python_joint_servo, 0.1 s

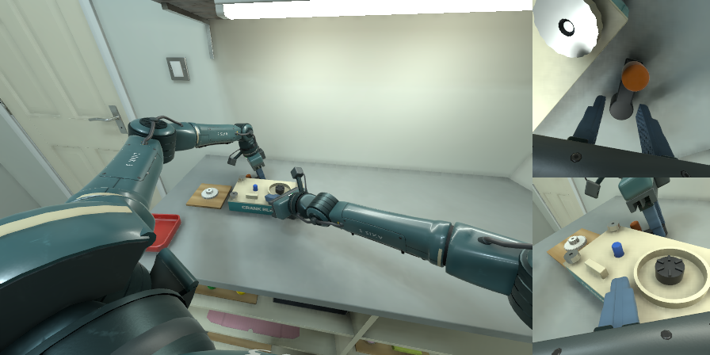R joints 88 -14 -111 67 -98 6 -163, 452 323 65, 18 89 -43, 98 -21 -2, 0. L joints 99 57 -117 59 -65 61 -35, 581 469 27, 27 -16 -95, 50 86 0, 40. Torso joints 333. Base. Head 39 34. Camera 97 54 441, 65 52 -55, 62 -78 0
right.servo_j([1.537, -0.245, -1.938, 1.165, -1.716, 0.103, -2.850])
right.gripper.move(0.000)
left.servo_j([1.727, 0.993, -2.035, 1.028, -1.134, 1.065, -0.612])
left.gripper.move(0.040)
torso.move(0.333)
base.move(0.000, 0.000, 0.000)
head.move(0.673, 0.589)

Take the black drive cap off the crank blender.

right.servo_j([1.534, -0.261, -1.965, 1.149, -1.634, 0.124, -2.914])
left.servo_j([1.808, 0.999, -2.020, 1.036, -1.155, 1.156, -0.587])
head.move(0.671, 0.588)
